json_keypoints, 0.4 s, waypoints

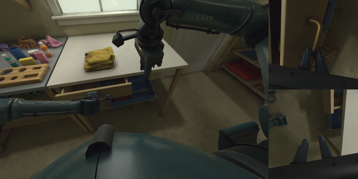R 399 -132 980, 19 -5 -98, 98 8 18, 28. L 511 109 716, 69 -1 -72, -72 0 -69, 12. Base. Head -14 49. Camera 105 -18 1227, 64 -16 -75, -24 -97 0
{"right": {"points": [376.6, -125.9, 1098.1, 375.5, -133.6, 975.9, 422.4, -129.7, 984.6]}, "left": {"points": [428.3, 109.9, 803.0, 500.0, 108.7, 705.5, 522.9, 108.6, 727.4]}, "base": [0.0, 0.0, 0.000], "head": [-0.239, 0.847]}

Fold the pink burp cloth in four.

{"right": {"points": [357.8, -163.9, 1104.3, 363.8, -176.0, 982.7, 407.6, -159.6, 992.6]}, "left": {"points": [463.0, 108.3, 805.5, 540.4, 107.4, 713.3, 554.6, 107.3, 727.4]}, "base": [-0.1, 0.0, 0.000], "head": [-0.241, 0.847]}
